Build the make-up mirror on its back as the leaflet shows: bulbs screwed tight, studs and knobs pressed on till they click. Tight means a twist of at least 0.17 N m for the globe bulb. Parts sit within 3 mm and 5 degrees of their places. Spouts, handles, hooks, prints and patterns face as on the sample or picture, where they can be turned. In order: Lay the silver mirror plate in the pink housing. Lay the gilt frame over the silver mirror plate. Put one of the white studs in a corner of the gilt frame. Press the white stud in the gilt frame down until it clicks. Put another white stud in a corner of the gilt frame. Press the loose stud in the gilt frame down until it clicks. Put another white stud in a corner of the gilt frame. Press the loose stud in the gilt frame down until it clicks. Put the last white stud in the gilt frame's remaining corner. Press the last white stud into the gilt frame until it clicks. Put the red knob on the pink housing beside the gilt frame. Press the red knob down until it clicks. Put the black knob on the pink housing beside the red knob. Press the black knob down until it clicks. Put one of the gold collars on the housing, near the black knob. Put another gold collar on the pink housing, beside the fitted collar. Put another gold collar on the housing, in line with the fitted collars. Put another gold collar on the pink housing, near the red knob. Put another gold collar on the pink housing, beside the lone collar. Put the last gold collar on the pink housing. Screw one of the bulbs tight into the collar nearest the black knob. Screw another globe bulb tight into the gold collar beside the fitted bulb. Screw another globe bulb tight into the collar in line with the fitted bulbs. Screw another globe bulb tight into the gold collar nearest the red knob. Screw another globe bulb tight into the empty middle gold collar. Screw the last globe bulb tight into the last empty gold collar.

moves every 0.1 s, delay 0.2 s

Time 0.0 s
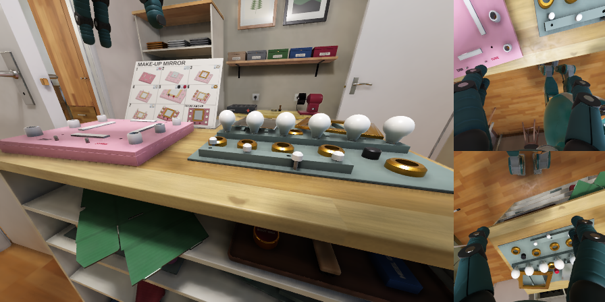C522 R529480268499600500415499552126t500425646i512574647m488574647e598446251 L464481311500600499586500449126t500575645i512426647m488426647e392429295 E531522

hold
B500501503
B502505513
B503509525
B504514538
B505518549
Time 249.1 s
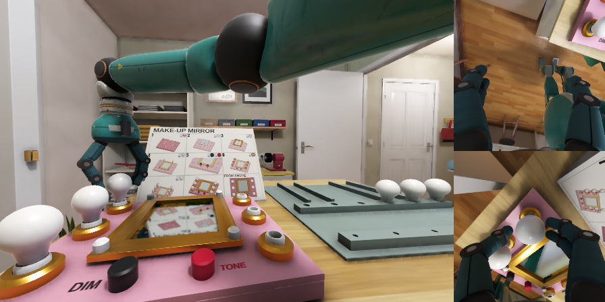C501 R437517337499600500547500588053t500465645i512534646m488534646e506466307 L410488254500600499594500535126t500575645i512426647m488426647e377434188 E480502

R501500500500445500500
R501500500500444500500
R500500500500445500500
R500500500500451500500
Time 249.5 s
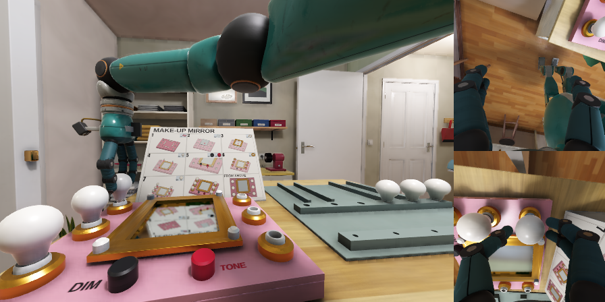C501 R438517337499600500467500594053t500465645i512534646m488534646e506466307 L410488254500600499594500535126t500575645i512426647m488426647e377434188 E480502

R500500500500460500500t500504500i500496500m500496500
R500500500500479500500t500511500i500489500m500489500
R500500500500496500500t500504500i500497500m500497500
Rt500502500i500498500m500498500
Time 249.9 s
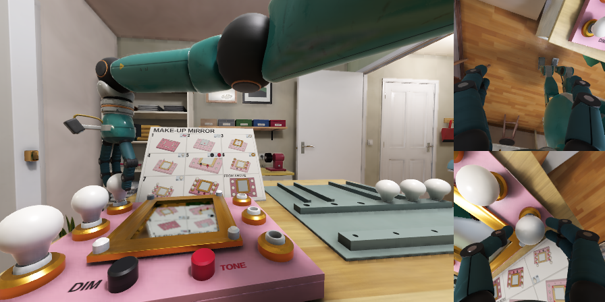C501 R438517337499600500416499554049t500466645i512532646m488533646e506466308 L410488254500600499594500535126t500575645i512426647m488426647e377434188 E480502

Rt500505498i500497499m500497499
Rt500511497i500492498m500492498
Rt500515496i500488498m500488498
R500500500500504500500i500489498m500489498
R500500500500520500500i500489498m500489498
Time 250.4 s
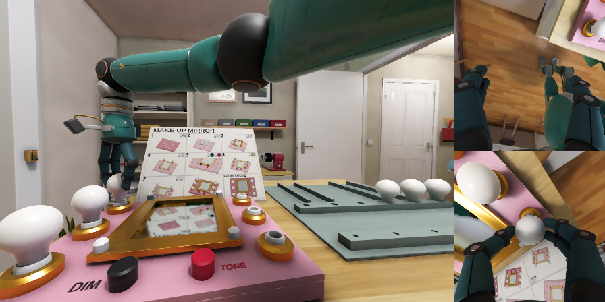C501 R438517337499600500416499554041t500471645i512529646m488529646e506466308 L410488254500600499594500535126t500575645i512426647m488426647e377434188 E480502

R500500500500538500500t500515496
R500500500500548500500
R500500500500552500500
R500500500500554500500
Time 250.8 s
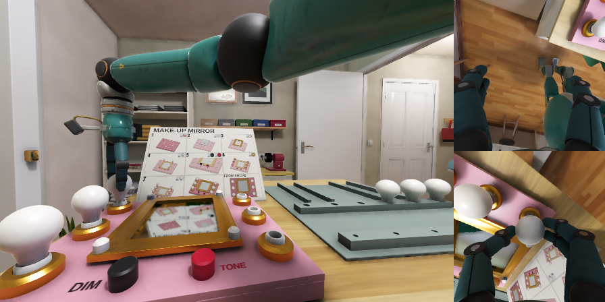C501 R438517337499600500443499582040t500471645i512528646m488529646e506466308 L410488254500600499594500535126t500575645i512426647m488426647e377434188 E480502

R500500500500555500500
R500500500500555500500
R500500500500555500500
R500500500500555500500
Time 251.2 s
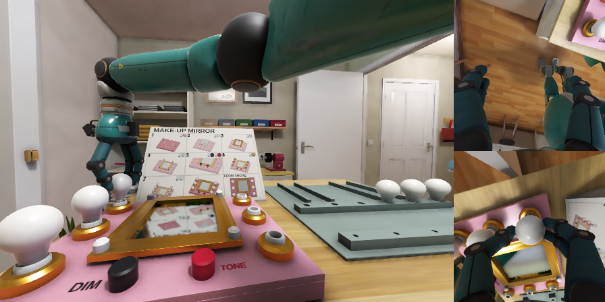C501 R437517337499600501520500598040t500471645i512528646m488529646e506466307 L410488254500600499594500535126t500575645i512426647m488426647e377434188 E480502

R500500500500555500500
R500500500500555500500
R500500500500555500500
R500500500500554501500
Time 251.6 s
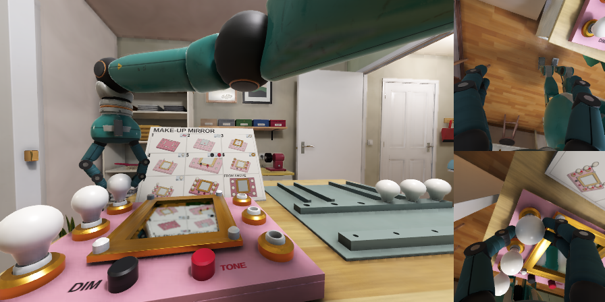C501 R437517337500600501586500552040t500471645i512528646m488529646e506466307 L410488254500600499594500535126t500575645i512426647m488426647e377434188 E480502

R500500500500554501500
R500500500500555500500e499504499
R500500500500555500500
R500500500500555501500
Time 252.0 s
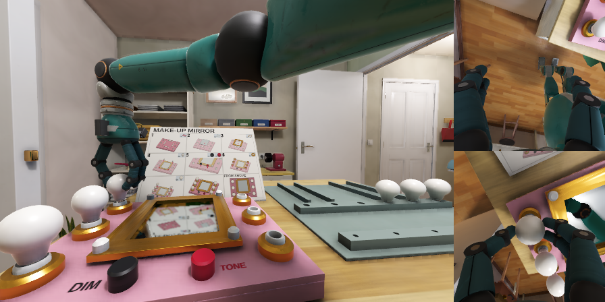C501 R437517338499600501596501473040t500471645i512528647m488529646e506466307 L410488254500600499594500535126t500575645i512426647m488426647e377434188 E480502

R500500500500555501500
R500500500500555500500
R500500500500554500500
R500500500500554500500
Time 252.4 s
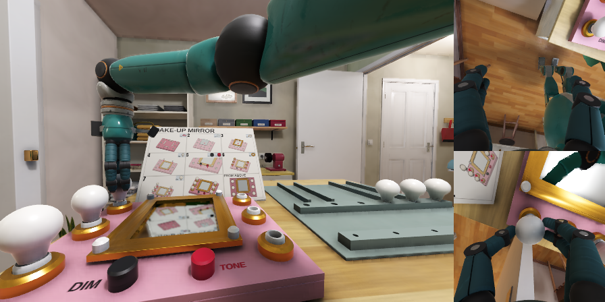C501 R437517338499600500545501411040t500471645i512528646m488529646e506467307 L410488254500600499594500535126t500575645i512426647m488426647e377434188 E480502

R500500500500555501500
R500500499500555501500
R500500499500555500500
R500500500500555500500
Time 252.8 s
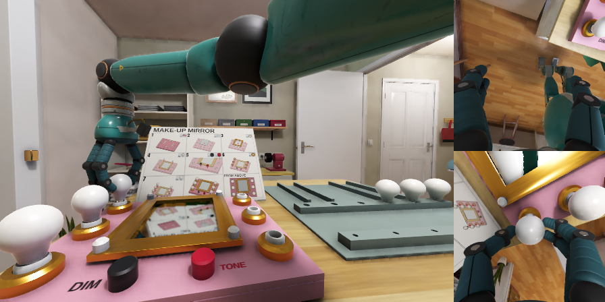C501 R438517338499600500465500406040t500471645i512528646m488529646e506467307 L410488254500600499594500535126t500575645i512426647m488426647e377434188 E480502

R500500500500554500500
R500500500500555500500
R500500500500552500500t500511497i500491498m500492498
R500500500500537500500t500504499i500497499m500497499
